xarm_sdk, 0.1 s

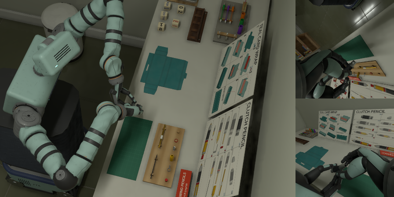R 530 -24 170, -18 68 -71, 98 7 -18, 25, tips 13 20 105, 18 58 106, 4 58 105. L 521 -3 150, 89 -16 -42, 42 65 64, 10, tips 12 -28 105, 17 -51 105, 3 -50 106. Base. Camera 794 -970 1777, -11 52 -84, 97 24 2
right.set_servo_cartesian([529.7, -24.5, 169.9, -165.7, -43.0, 84.3])
right.set_gripper_position(267)
right.move_thumb(12.9, 20.4, 104.9)
right.move_index(18.0, 58.5, 105.6)
right.move_middle(3.6, 58.1, 105.4)
left.set_servo_cartesian([520.6, -3.0, 150.1, 123.6, 39.8, 103.2])
left.set_gripper_position(105)
left.move_thumb(12.5, -27.7, 104.7)
left.move_index(17.1, -50.6, 104.9)
left.move_middle(3.5, -49.9, 105.7)
base.move(0.0, 0.0, 0.0)

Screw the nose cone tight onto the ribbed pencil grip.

right.set_servo_cartesian([530.8, -25.0, 169.4, -169.4, -44.3, 89.8])
right.set_gripper_position(272)
right.move_thumb(13.0, 20.1, 105.0)
right.move_index(18.0, 58.4, 105.6)
right.move_middle(3.6, 58.2, 105.4)
left.set_servo_cartesian([520.6, -2.6, 150.3, 123.6, 39.9, 103.2])
left.set_gripper_position(0)
left.move_thumb(13.9, -48.6, 96.7)
left.move_index(16.8, -38.2, 100.1)
left.move_middle(4.2, -42.4, 102.2)
base.move(-0.1, 0.2, 0.0)
